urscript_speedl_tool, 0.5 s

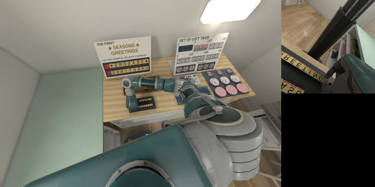R -42 688 215, 2 100 -4, 15 -4 -99, 4, tips 15 32 124, 16 58 126, 7 45 63, -10 42 56, -22 41 51. Base. Head -20 64. Camera 1521, 0 90 44, 100 0 0

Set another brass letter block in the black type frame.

speedl(in_tool([0.003, 0.000, 0.002, 0.07, -0.01, 0.00]), a=5)
rq_move(255)
set_thumb([-0.002, -0.019, 0.006])
set_index([-0.003, 0.018, 0.007])
set_middle([0.000, 0.000, 0.000])
set_ring([0.000, 0.000, 0.000])
set_little([0.000, 0.000, 0.000])
set_base([0.000, 0.000, 0.000])
set_head([0.00, 0.00])
